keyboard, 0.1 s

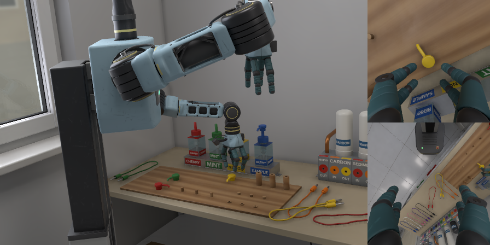R 195 225 1285, 0 100 0, -8 0 100, 112, tips 19 -66 131, 19 66 131, -19 66 131, -19 -66 131. L 150 614 1734, 0 100 -1, -45 0 89, 45, tips 19 31 131, 19 -31 131, -19 -30 130, -19 31 131. Base. Camera 1482, -2 24 97, 100 8 0

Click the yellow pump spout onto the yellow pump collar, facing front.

L> f1
